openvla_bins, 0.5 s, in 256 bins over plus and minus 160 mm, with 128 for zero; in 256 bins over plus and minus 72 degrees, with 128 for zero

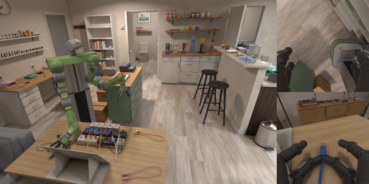R -700 507 1253, -47 71 -52, -85 -20 49, 66, tips 18 -41 147, 18 41 147, -18 10 144, -18 -9 144. L -173 72 1819, 3 90 43, -80 28 -53, 126, tips 18 74 147, 18 -74 147, -18 -74 147, -18 74 147. Base. Camera 1775, -4 -90 -43

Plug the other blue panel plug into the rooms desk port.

129 95 116 124 131 127 133 128 128 128 128 128 128 128 128 128 128 128 128 128 128 128 128 128 128 255 128 128 128 128 128 128 128 128 128 128 128 128 128 128 128
